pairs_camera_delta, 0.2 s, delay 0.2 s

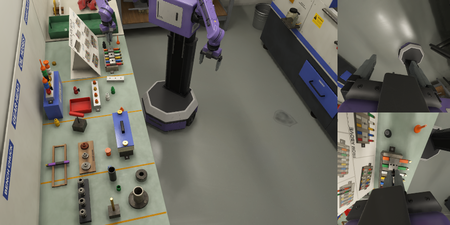R -400 -489 1967, -5 64 76, 83 -40 40, 9. L 235 -278 1696, -6 64 77, -85 -43 30, 94. Base. Camera 1351, 6 -64 -76

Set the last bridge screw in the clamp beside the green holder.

R: position x=-1 y=+13 z=+16 rotation rx=+0.4 ry=+0.2 rz=-0.1 grip=-9 | L: position x=+0 y=+0 z=+0 | base forward=+0 left=+0 turn_left=+0.0
